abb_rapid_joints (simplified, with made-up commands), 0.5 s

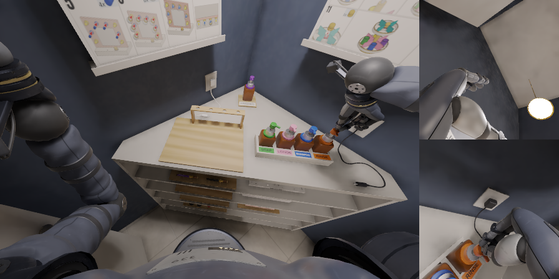R joints 130 74 -127 116 -113 105 -64, 444 -463 1039, 0 0 -100, 14 -99 0, 0, tips 15 44 123, 23 50 125, 5 48 124, -10 43 56, -22 42 51. L joints 30 13 8 141 -29 1 111, 343 219 1436, 32 -63 70, 21 -68 -71, 96, tips 15 12 123, 21 -106 124, 4 -106 125, -13 -107 122, -28 -104 102. Torso joints 688. Camera 125 -3 1393, 62 -3 -78, -4 -100 0
T_ROB_R: MoveAbsJ [129.7,74.2,-127.1,115.9,-113.0,104.8,-63.7], v10, fine, tool0;
T_ROB_R: g_MoveTo 0.0;
T_ROB_R: Set_thumb [15.3,43.7,123.5];
T_ROB_R: Set_index [23.3,50.1,125.3];
T_ROB_R: Set_middle [5.4,47.6,124.1];
T_ROB_R: Set_ring [-10.0,42.9,56.1];
T_ROB_R: Set_little [-21.9,41.6,50.8];
T_ROB_L: MoveAbsJ [30.5,12.5,7.6,140.7,-29.2,1.0,110.9], v10, fine, tool0;
T_ROB_L: g_MoveTo 96.0;
T_ROB_L: Set_thumb [15.1,12.0,123.1];
T_ROB_L: Set_index [21.1,-105.7,124.2];
T_ROB_L: Set_middle [4.0,-106.2,125.3];
T_ROB_L: Set_ring [-12.5,-106.9,121.5];
T_ROB_L: Set_little [-28.1,-104.4,102.2];
Set_torso [688.3];

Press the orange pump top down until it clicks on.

T_ROB_R: MoveAbsJ [129.3,74.6,-127.3,115.6,-113.6,104.3,-64.0], v20, fine, tool0;
T_ROB_R: Set_thumb [15.8,49.2,121.0];
T_ROB_R: Set_index [22.8,46.6,123.3];
T_ROB_R: Set_middle [5.5,46.7,123.1];
T_ROB_R: Set_ring [-10.0,43.9,55.1];
T_ROB_R: Set_little [-21.7,42.1,50.3];
T_ROB_L: MoveAbsJ [30.3,12.4,7.6,140.7,-29.2,1.2,110.8], v10, fine, tool0;
